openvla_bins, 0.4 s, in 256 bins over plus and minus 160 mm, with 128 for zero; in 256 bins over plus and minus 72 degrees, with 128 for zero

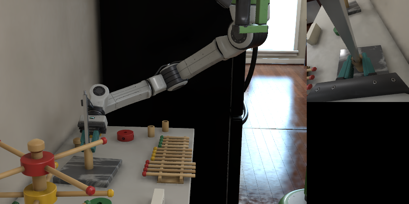R -226 158 1516, -10 80 -59, -99 -3 12, 27. Base. Camera 671, -1 -96 -28

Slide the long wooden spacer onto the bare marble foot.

147 128 125 128 128 128 0 128 128 128
